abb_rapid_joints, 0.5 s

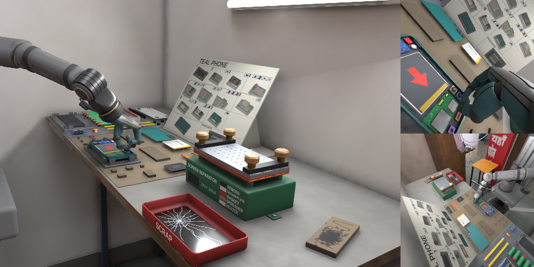R joints -70 51 -97 126 90 57 -73, 469 -31 29, 0 0 -100, 100 6 0, 0, tips 15 33 90, 16 41 90, 5 36 59. Torso joints 400. Base. Camera 98 -946 353, 53 80 -26, 84 -54 4
MoveAbsJ [-69.8,50.9,-97.5,125.8,90.2,57.0,-72.5], vmax, fine, tool0;
g_MoveTo 0.0;
Set_thumb [14.8,32.6,89.9];
Set_index [16.3,41.5,90.4];
Set_middle [5.4,36.3,58.8];
Set_torso [399.6];
Set_base [0.0,0.0,0.0];

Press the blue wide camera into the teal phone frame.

MoveAbsJ [-69.8,50.9,-97.7,125.8,90.0,57.1,-72.4], vmax, fine, tool0;
Set_thumb [15.9,39.8,86.8];
Set_index [17.9,35.1,87.4];
Set_middle [5.4,36.3,57.8];
Set_base [0.0,-0.1,0.0];
